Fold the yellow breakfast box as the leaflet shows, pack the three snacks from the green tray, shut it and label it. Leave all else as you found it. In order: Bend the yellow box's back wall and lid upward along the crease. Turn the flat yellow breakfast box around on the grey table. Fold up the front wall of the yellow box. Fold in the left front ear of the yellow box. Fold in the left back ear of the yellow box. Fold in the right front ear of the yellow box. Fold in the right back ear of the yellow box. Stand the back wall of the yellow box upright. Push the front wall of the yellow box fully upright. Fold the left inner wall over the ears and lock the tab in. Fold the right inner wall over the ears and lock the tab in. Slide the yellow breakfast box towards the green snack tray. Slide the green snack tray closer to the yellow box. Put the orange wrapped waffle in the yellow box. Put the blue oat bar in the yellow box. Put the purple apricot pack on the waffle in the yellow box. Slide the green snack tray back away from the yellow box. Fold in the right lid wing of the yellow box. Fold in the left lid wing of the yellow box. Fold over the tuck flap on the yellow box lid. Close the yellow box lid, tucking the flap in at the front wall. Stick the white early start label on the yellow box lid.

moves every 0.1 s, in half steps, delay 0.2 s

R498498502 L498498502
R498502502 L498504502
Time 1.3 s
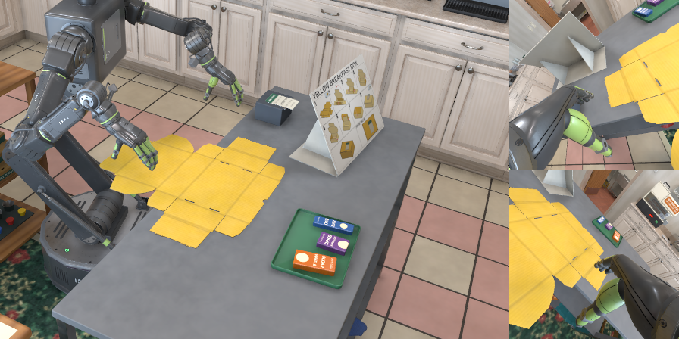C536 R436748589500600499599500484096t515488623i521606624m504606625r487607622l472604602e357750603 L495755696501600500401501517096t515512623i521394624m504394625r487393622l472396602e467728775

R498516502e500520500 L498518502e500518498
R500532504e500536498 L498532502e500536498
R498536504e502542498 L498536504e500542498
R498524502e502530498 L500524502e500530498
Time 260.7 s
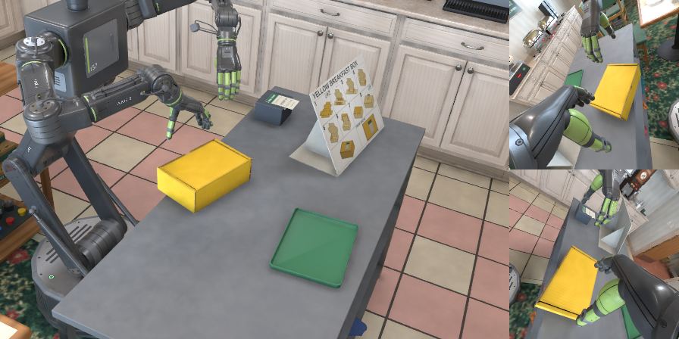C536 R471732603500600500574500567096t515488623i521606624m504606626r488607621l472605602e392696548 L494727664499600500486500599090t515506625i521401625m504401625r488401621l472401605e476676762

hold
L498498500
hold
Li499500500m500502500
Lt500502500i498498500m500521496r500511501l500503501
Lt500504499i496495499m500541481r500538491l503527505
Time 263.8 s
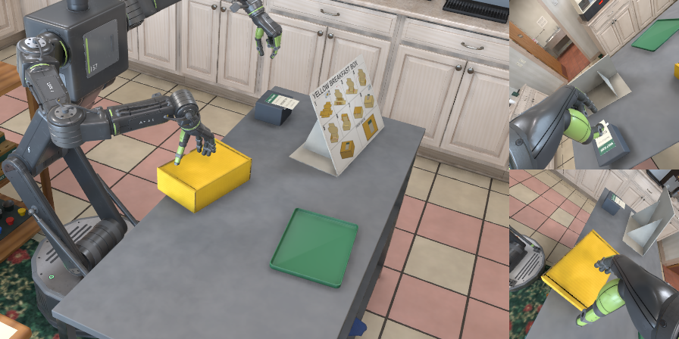C536 R474750597485598489554518582096t515488623i521606624m504606626r488607621l472605602e403702554 L533715715506600497411506546016t515475624i516432625m506457574r490460566l479461559e458683783

R498498498 L551480567500462496500e504486494
L551480567500462496500r500501500
L551480567502462496500
L549482565502464498500
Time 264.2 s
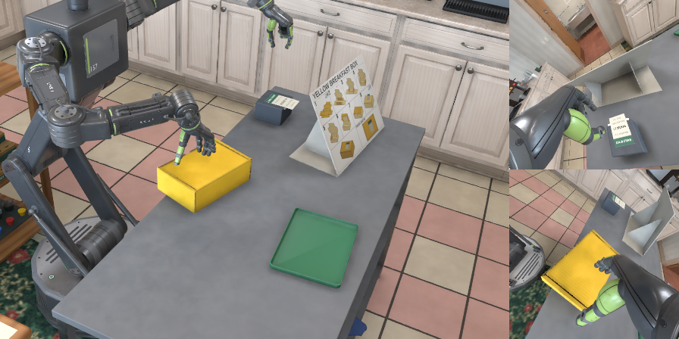C536 R474750597485598489554518582096t515488623i521606624m504606626r488607621l472605602e403702554 L544711730508600498402508520021t515478625i515428626m506457574r490459566l479461560e458683783

L551480565502464496500
L551482567500462496500
L551482567500462496500
L551480567502462496500
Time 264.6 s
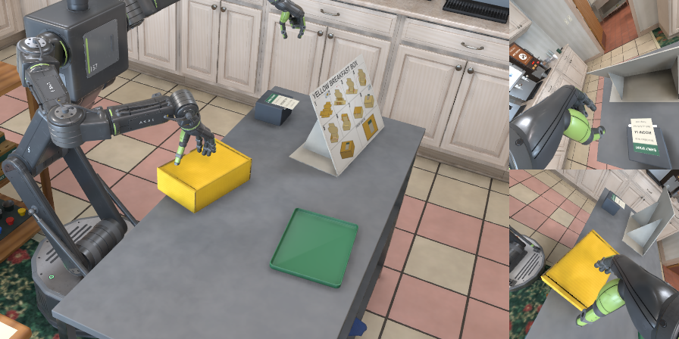C536 R474750597485598489554518582096t515488623i521606624m504606626r488607621l472605602e403702554 L557708747510600501401510489021t515479625i515428626m506457574r490460566l479461560e462680779

L551480567502462498500e528476461
L551480567502464498500e537474452
L551478567502464496500e539476444
L537484550502470496500
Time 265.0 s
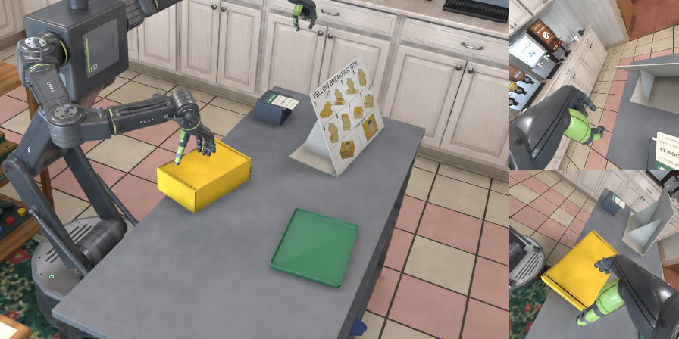C536 R474750597485598489554518582096t515488623i521606624m504606626r488607621l472605602e403702554 L568704762510599504408511462021t515479625i515428626m506457574r490460566l479461560e468675772

L517490523
hold
hold
hold
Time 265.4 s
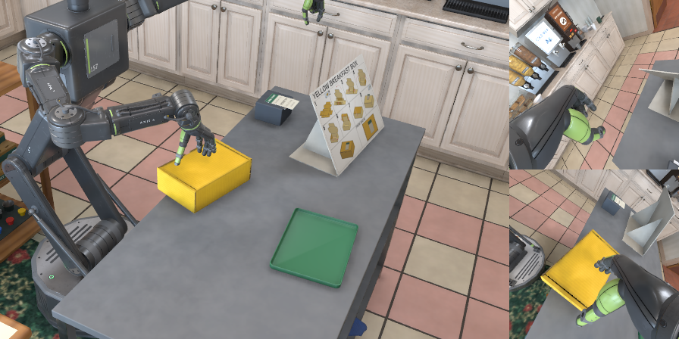C536 R474750597484598489554518582096t515488623i521606624m504606626r488607621l472605602e403702554 L574703769510599506414512450021t515479625i515428626m506457574r490460566l479461560e472673766

L496496498
hold
R498498496 L496494496
hold
L496494498
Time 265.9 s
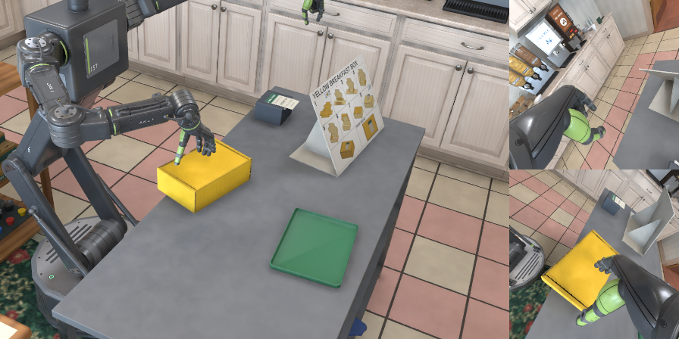C536 R474750597485598489554518582096t515488623i521606624m504606626r488607621l472605602e403702554 L574702769511599506414512450021t515479625i515428626m506457574r490460566l479461560e472673766

hold
hold
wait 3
B502504493
B505513479
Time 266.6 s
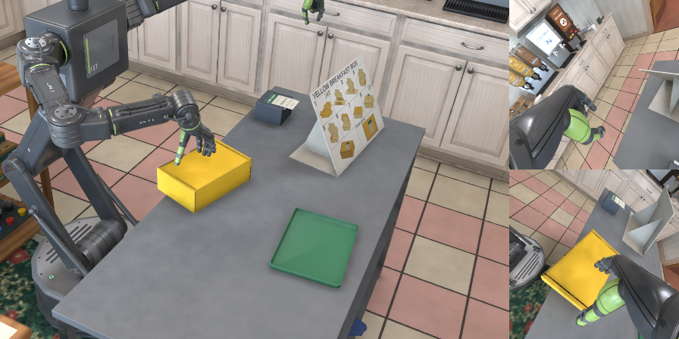C536 R474750596485598489554518582096t515488623i521606624m504606626r488607621l472605602e402702554 L574702769511599506414512450021t515479625i515428626m506457574r490460566l479461560e472673766

B509524461
B512533447
B515539437
R502498506500500500500 B517541433
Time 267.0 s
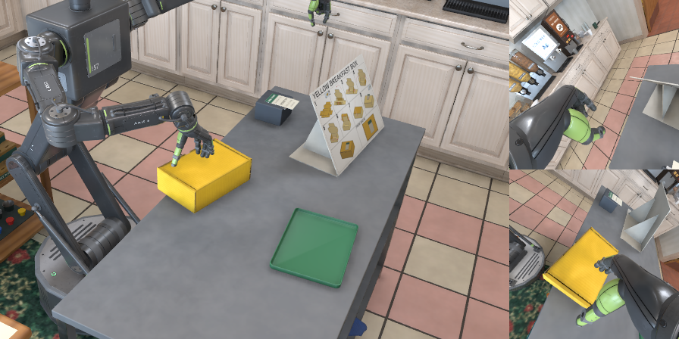C536 R472750593484598490561518578096t515488623i521606624m504606626r488607621l472605602e397702558 L585701757512599505410513458021t515479625i515428626m506457574r490460566l479461560e488673762

B517540434
B515536440
B512529451
B508520467
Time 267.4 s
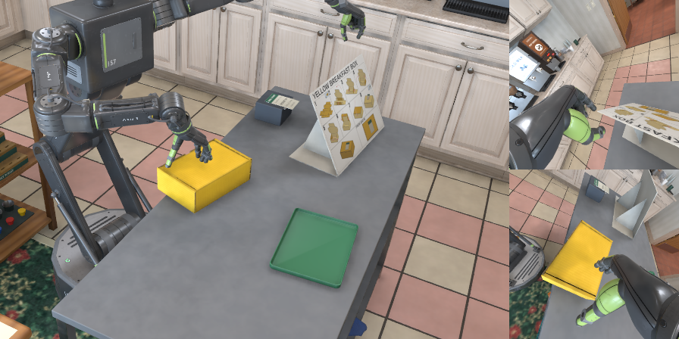C536 R470750589482598493574518564096t515488623i521606624m504606626r488607621l472605602e388703569 L612703728512599503404512476021t515479625i515428626m506457574r490460566l479461560e516673751

B503510485
R492498500
hold
hold
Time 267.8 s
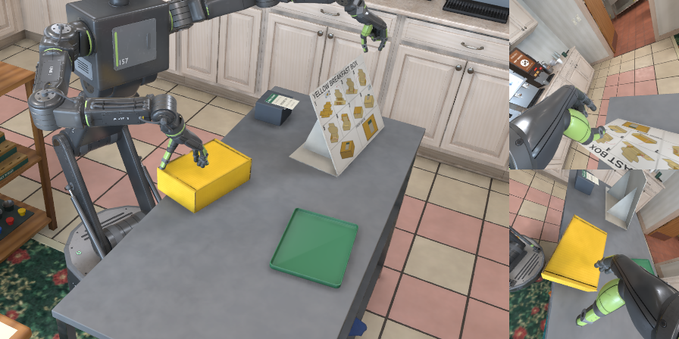C536 R468750587482598495580518558096t515488623i521606624m504606626r488607621l472605602e384703572 L622702713512599502402512484021t515479625i515428626m506457574r490460566l479461560e525673747

hold
hold
hold
hold
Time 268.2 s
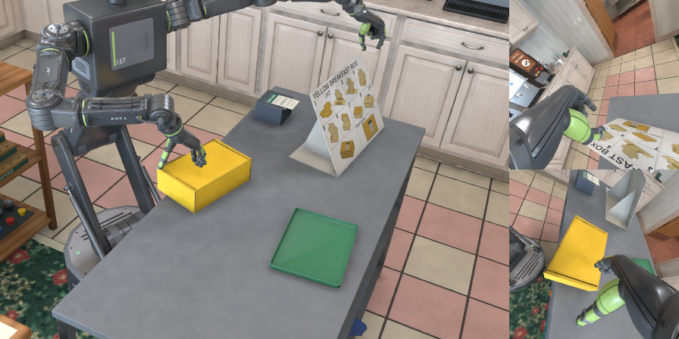C536 R467750587482598495579518558096t515488623i521606624m504606626r488607621l472605602e385703572 L620702714512599502402512484021t515479625i515428626m506457574r490460566l479461560e525673746

hold
hold
hold
hold
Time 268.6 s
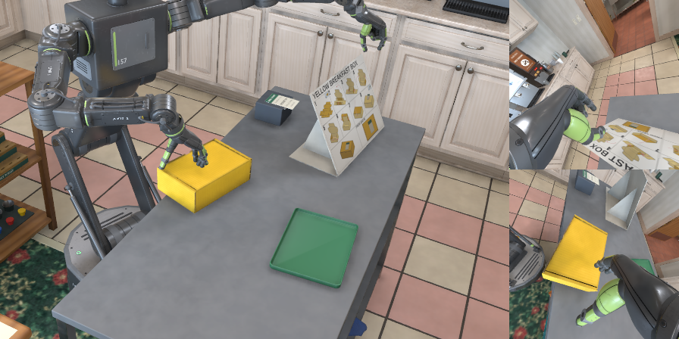C536 R468750587482598495579518558096t515488623i521606624m504606626r488607621l472605602e385703572 L621702714512599502402512484021t515479625i515428626m506457574r490460566l479461560e525673747

L494502502
L490502503500498500500
L490500503
hold
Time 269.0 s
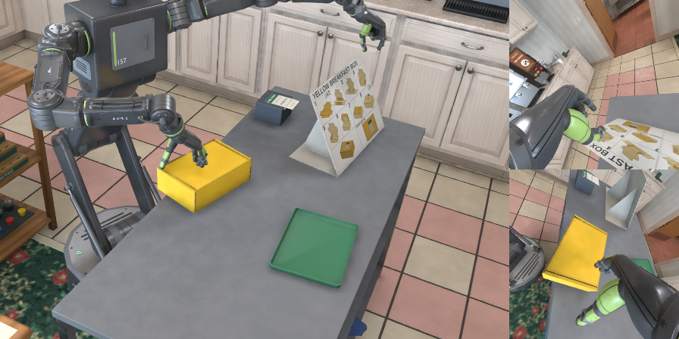C536 R468750587482598495579518558096t515488623i521606624m504606626r488607621l472605602e385703572 L620703714512599502402512484021t515479625i515428626m506457574r490460566l479461560e524673748

hold
hold
hold
hold
hold
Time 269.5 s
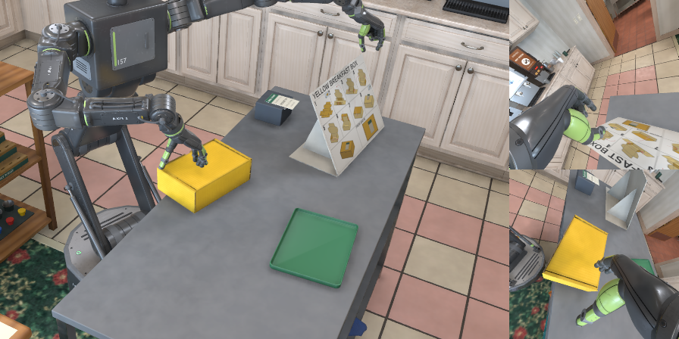C536 R467750587482598495579518558096t515488623i521606624m504606626r488607621l472605602e385703572 L620703714512599502402512483021t515479625i515428626m506457574r490460566l479461560e524673748

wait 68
R494498500 L490498501500502502500
R482498493 L459502514499506510500
R471498488 L422506528499512520500
R474496493 L404510535499516526500
L402512533497518528500
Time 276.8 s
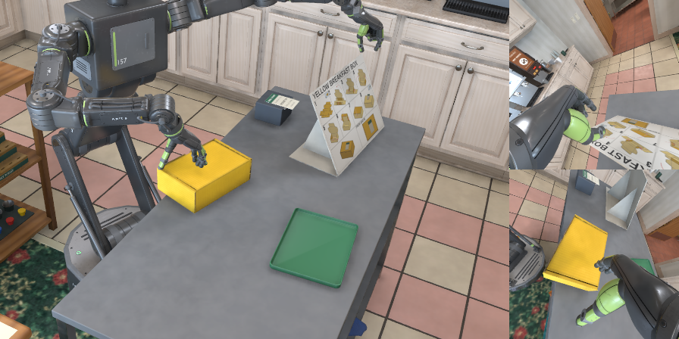C536 R466750586482598495579518558096t515488623i521606624m504606626r488607621l472605602e382703572 L615704716507600502401507486021t515479625i515428626m506457574r490460566l479461560e522675755

R496498500502498500500 L406522529498518530500
L413528526500520530500
R500500498500500500500 L419536522502520532500
L425540518502520532500
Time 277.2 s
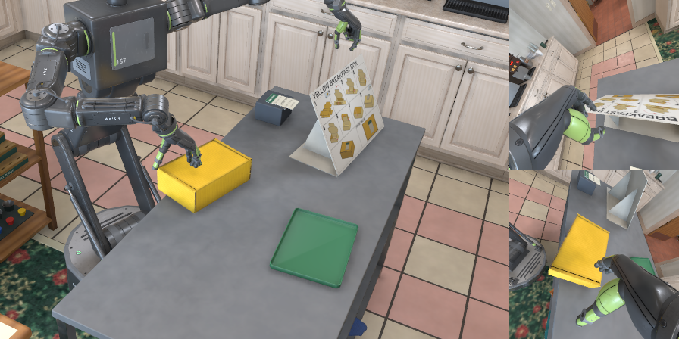C536 R463749585482598495579517559096t515488623i521606624m504606626r488607621l472605602e381703572 L594708723488599501401488498021t515479625i515428626m506457574r490460566l479461560e517681768

L431546512502520532500
L439552509504520532500
L450558505506520532500
L458562502506520530500
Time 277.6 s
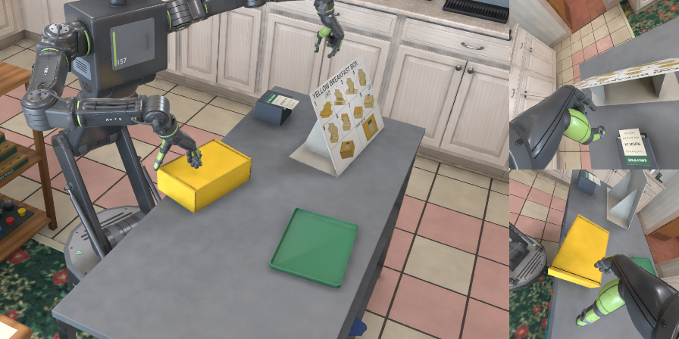C536 R464750585482598495579518559096t515488623i521606624m504606626r488607621l472605602e381703572 L578718726466594506407466512021t515479625i515428626m506457574r490460566l479461560e515685773

L468568496506520530500e511498483
L478574491507518528500e520492469
L489580485509518528500e527488451
L495588482509518526500
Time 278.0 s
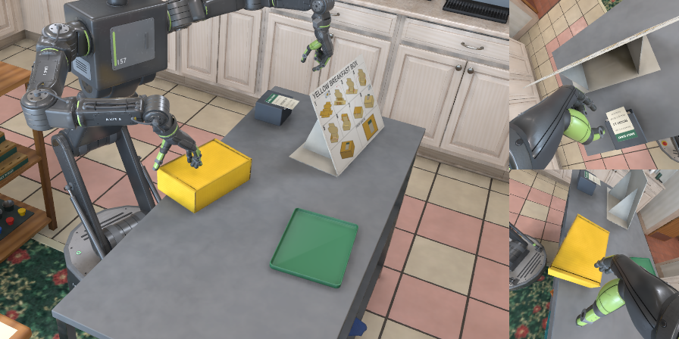C536 R464749585482598495579518559096t515488623i521606624m504606626r488607621l472605602e381703572 L570732726447583517420444523021t515479625i515428626m506457574r490460566l479461560e517685769

L499590484509516522500
L499590488507512516500
L498586494504506508500
R496498502 L498578498
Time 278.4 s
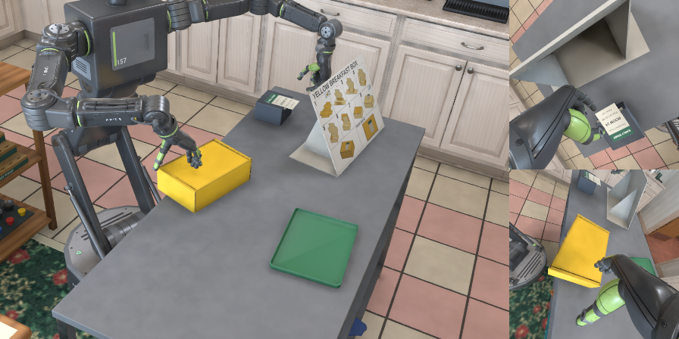C536 R464750585482598495579518559096t515488623i521606624m504606626r488607621l472605602e381703572 L569751723435570529436428528021t515479625i515428626m506457574r490460566l479461560e524687756

L496546502
hold
L498496500
hold
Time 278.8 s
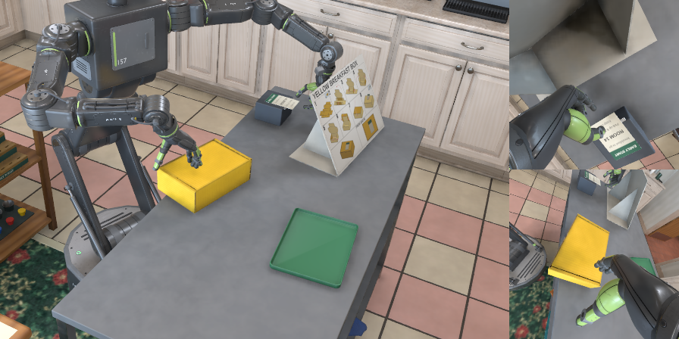C536 R464750585482598495579518559096t515488623i521606624m504606626r488607621l472605602e381703572 L569765723433568531438427528021t515479625i515428626m506457574r490460566l479461560e525691753

hold
hold
hold
hold
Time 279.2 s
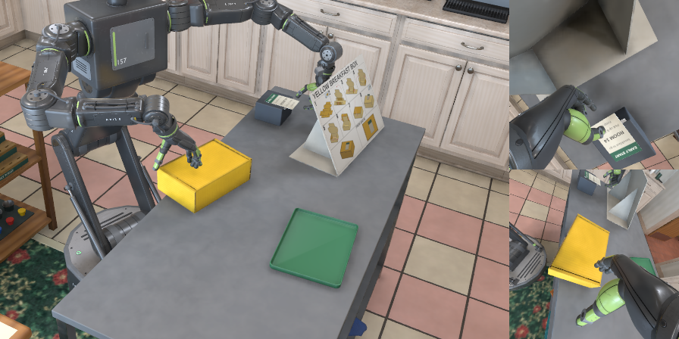C536 R464750585482598495579518559096t515488623i521606624m504606626r488607621l472605602e381703572 L570764722434568531438427528021t515479625i515428626m506457574r490460566l479461560e525691753

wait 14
L496500502
L490512505
L483522511
L477522515
L471516515
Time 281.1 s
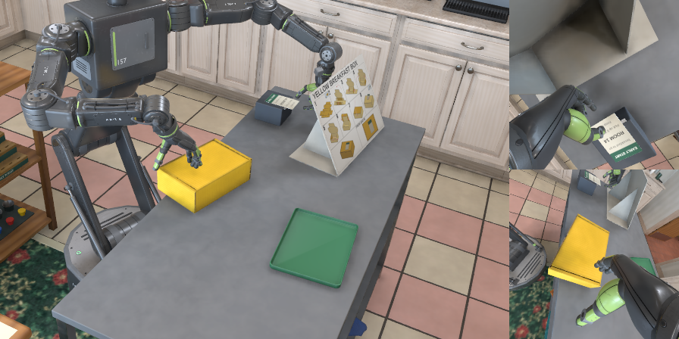C536 R464750585482598495579518559096t515488623i521606624m504606626r488607621l472605602e381703572 L569766723434568531438427528021t515479625i515428626m506457574r490460566l479461560e525691754

L467508516
L469500514
L480496509
hold
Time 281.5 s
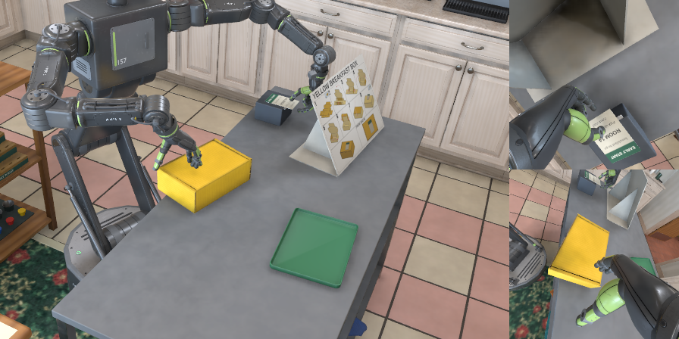C536 R464750585482598495579518559096t515488623i521606624m504606626r488607621l472605602e381703572 L564770726434568531438427528021t515479625i515428626m506457574r490460566l479461560e523692760

hold
L498498498
hold
hold
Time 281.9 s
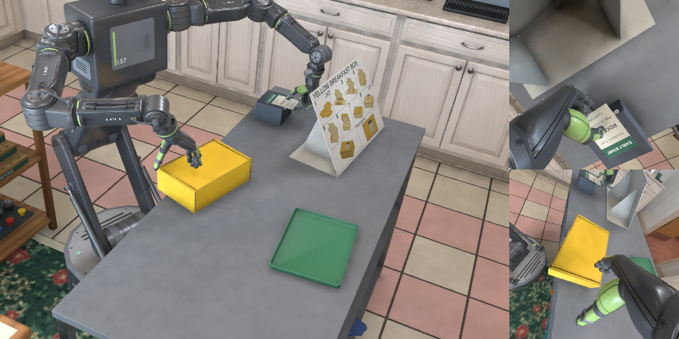C536 R464750585482598495579518559096t515488623i521606624m504606626r488607621l472605602e381703572 L562770727434568531438427528021t515479625i515428626m506457574r490460566l479461560e521692762

L498498502
L498498504
hold
hold
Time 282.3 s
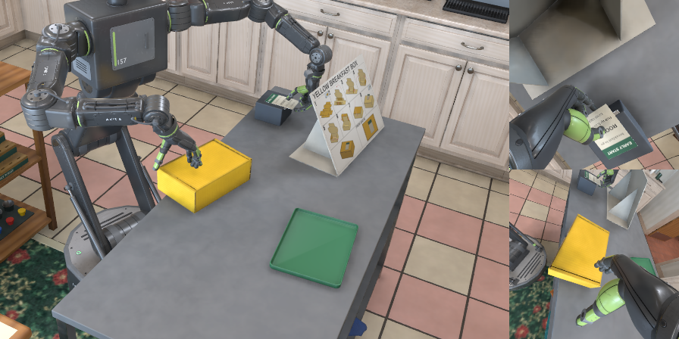C536 R463750585482598495579518559096t515488623i521606624m504606626r488607621l472605602e381703572 L562770727434568531438427528021t515479625i515428626m506457574r490460566l479461560e521692762

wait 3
Lt500494500i500506500
hold
Lt500494500i500506500
Lt499494500i500506500
Lt499495500i500506500
